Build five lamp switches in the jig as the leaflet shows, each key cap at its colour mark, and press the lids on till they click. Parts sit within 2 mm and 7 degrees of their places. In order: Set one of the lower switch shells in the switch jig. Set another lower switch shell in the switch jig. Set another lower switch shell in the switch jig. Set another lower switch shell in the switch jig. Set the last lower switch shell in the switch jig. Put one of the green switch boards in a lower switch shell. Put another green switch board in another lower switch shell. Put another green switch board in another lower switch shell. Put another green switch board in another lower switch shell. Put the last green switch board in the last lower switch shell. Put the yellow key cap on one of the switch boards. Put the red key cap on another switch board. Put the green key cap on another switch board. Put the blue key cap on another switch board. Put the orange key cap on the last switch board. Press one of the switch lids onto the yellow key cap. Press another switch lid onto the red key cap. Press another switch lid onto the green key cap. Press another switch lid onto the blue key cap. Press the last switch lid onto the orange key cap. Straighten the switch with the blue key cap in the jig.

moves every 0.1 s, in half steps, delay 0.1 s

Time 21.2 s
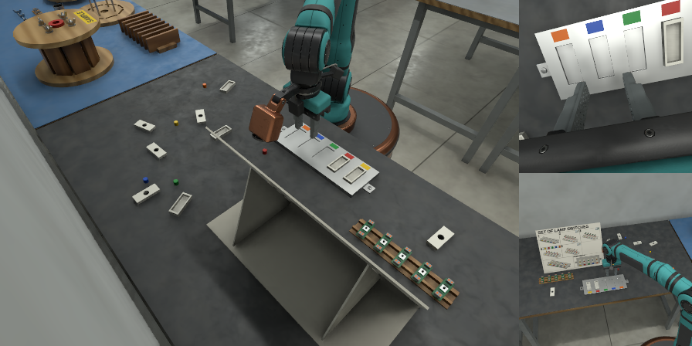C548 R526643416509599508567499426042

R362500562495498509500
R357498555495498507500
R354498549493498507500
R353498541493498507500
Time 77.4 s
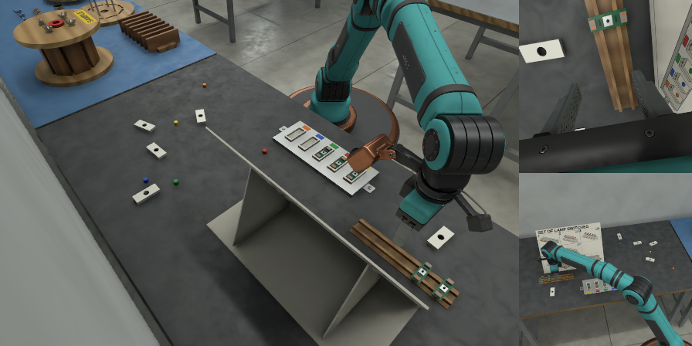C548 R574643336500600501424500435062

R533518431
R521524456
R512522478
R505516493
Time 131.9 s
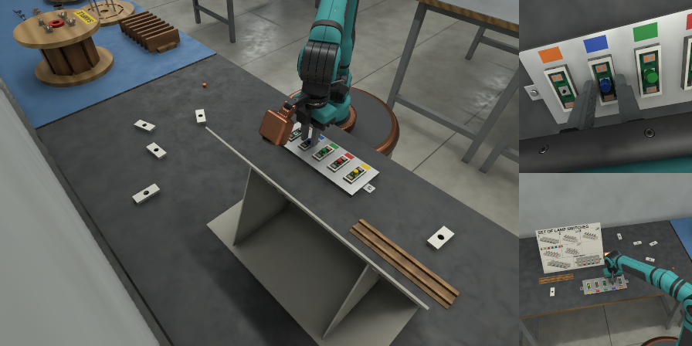C548 R532655418500600500566500425024

R495458507
R485438517
R462432539500500500504
R436440566
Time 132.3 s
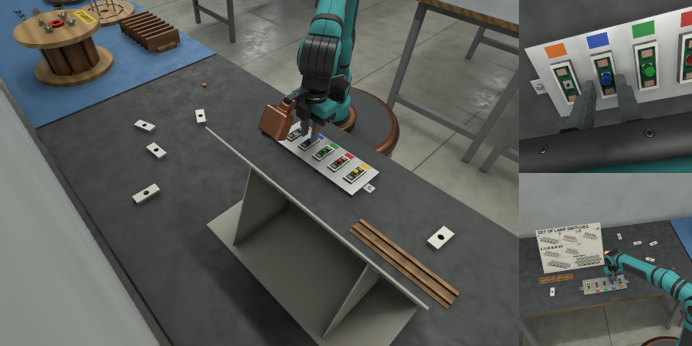C548 R531650419500600500566500425024

R413458586
R399476598
R394488603
R392494604
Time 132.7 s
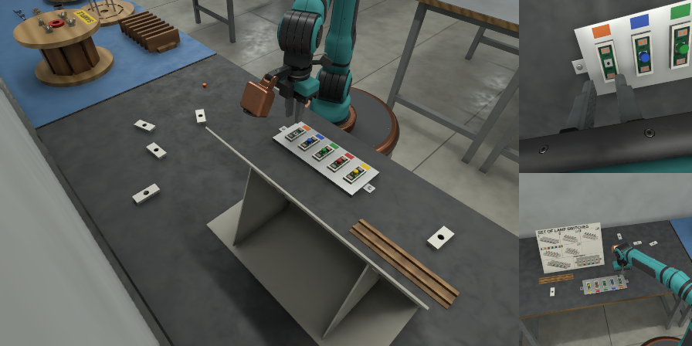C548 R519643430500600500566500425025

R392498606
R392498604
R392498606
R392498606
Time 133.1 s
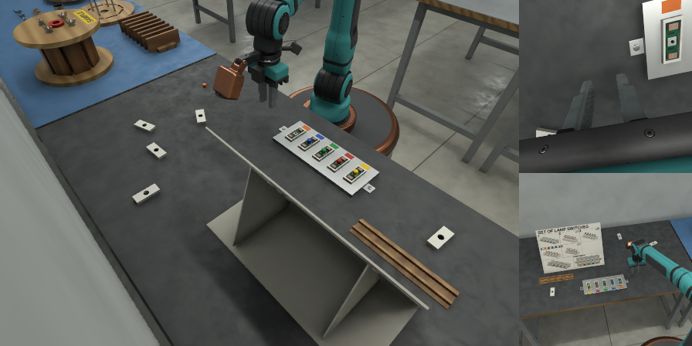C548 R500642449501600499566499425028

R390498606
R390500606
R390500604
R392500604
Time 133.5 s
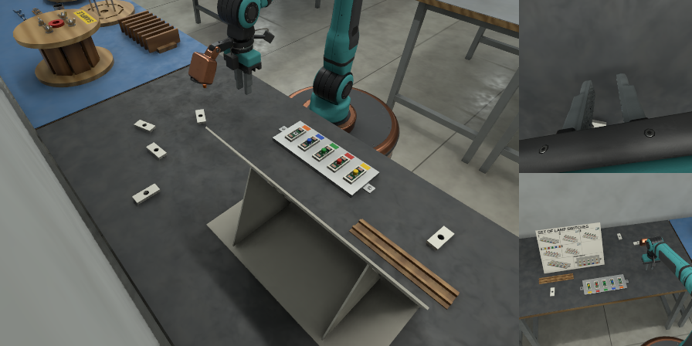C548 R484642463501600499566499425028

R392500604
R392500606
R396508601
R404518593
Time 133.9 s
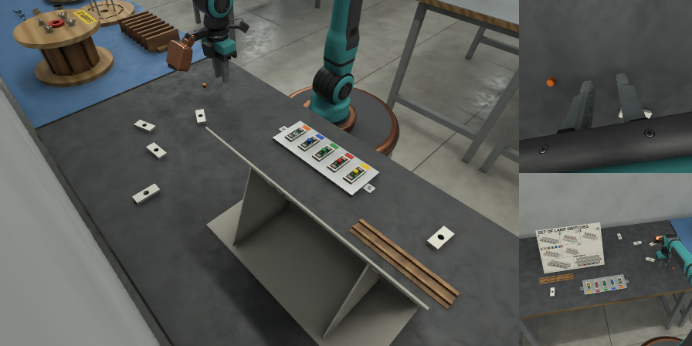C548 R467642479501600499566499425028

R421530574
R444540554
R467540532
R485534517
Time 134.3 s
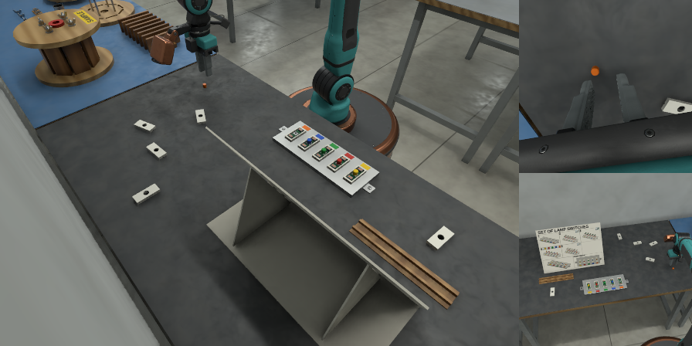C548 R453646492501600499566499425028

R495522507
hold
hold
hold
